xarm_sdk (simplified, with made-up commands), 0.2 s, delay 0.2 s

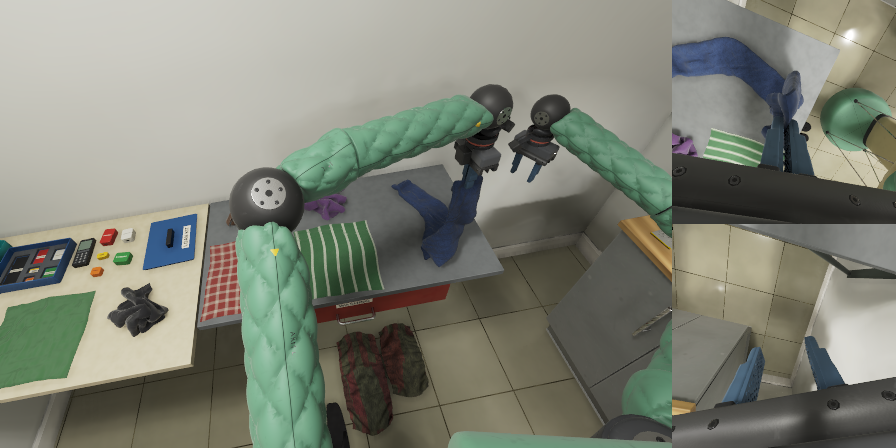R 771 -577 911, 0 0 -100, 94 35 0, 47. L 684 -310 1037, 0 0 -100, -100 -1 0, 4. Base. Camera 145 148 1645, 64 -13 -75, -28 -96 -7
right.set_servo_cartesian([770.9, -577.1, 910.8, 179.7, -0.1, 110.3])
right.set_gripper_position(360)
left.set_servo_cartesian([683.6, -310.4, 1036.6, -179.9, -0.2, -89.6])
left.set_gripper_position(29)
base.move(0.0, 0.0, 0.0)

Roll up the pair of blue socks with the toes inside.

right.set_servo_cartesian([770.7, -576.9, 911.1, 179.7, -0.1, 110.3])
left.set_servo_cartesian([710.7, -310.5, 1013.2, -179.8, -0.3, -88.9])
left.set_gripper_position(7)
